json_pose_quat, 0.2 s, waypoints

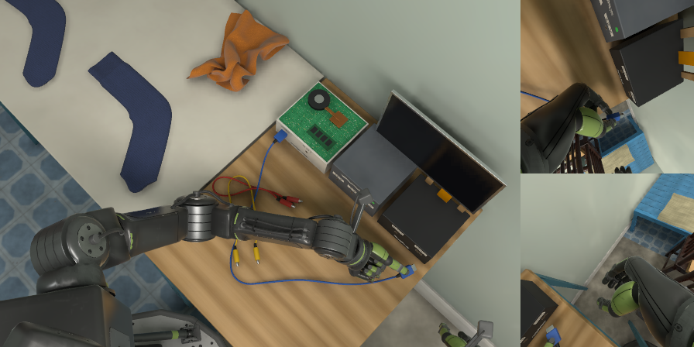R 693 -2 112, 7 63 -78, 73 -56 -39, 26, tips 15 26 124, 21 67 125, 4 67 126, -12 68 122, -28 70 109. L 633 144 76, 79 -53 -32, 12 -37 92, 0, tips 17 -37 124, 17 -58 126, 7 -45 63, -10 -43 56, -22 -42 51. Base. Camera 301 -54 1294, 6 35 -93, 98 -17 0
{"right": {"position": [0.693, -0.002, 0.112], "rotation": [0.293, -0.869, -0.365, -0.161], "gripper": 0.026, "thumb": [0.015, 0.026, 0.124], "index": [0.021, 0.067, 0.125], "middle": [0.004, 0.067, 0.126], "ring": [-0.012, 0.068, 0.122], "little": [-0.028, 0.070, 0.109]}, "left": {"position": [0.633, 0.144, 0.076], "rotation": [0.478, 0.756, 0.293, 0.337], "gripper": 0.000, "thumb": [0.017, -0.037, 0.124], "index": [0.017, -0.058, 0.126], "middle": [0.007, -0.045, 0.063], "ring": [-0.010, -0.043, 0.056], "little": [-0.022, -0.042, 0.051]}, "base": [0.000, 0.000, 0.000]}

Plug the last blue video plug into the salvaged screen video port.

{"right": {"position": [0.692, -0.002, 0.112], "rotation": [0.293, -0.868, -0.367, -0.160], "thumb": [0.015, 0.026, 0.125], "index": [0.021, 0.068, 0.126], "middle": [0.004, 0.068, 0.126]}, "left": {"position": [0.631, 0.144, 0.072], "rotation": [0.506, 0.706, 0.343, 0.357], "thumb": [0.018, -0.046, 0.121], "index": [0.018, -0.049, 0.122], "ring": [-0.010, -0.043, 0.057], "little": [-0.021, -0.042, 0.052]}}
